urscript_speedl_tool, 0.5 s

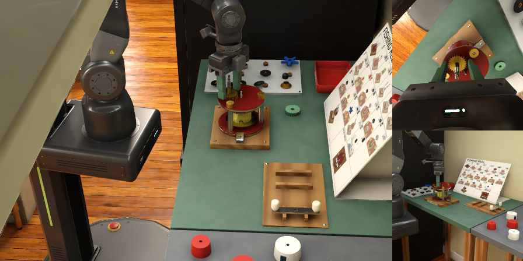R 51 920 1471, 0 100 0, 69 0 73, 49. Base. Camera 1041, -2 58 81, 100 4 0

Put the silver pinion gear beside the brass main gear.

speedl(in_tool([0.153, 0.114, -0.048, 0.00, 0.00, 0.00]), a=5)
rq_move(141)
set_base([0.000, 0.000, 0.000])
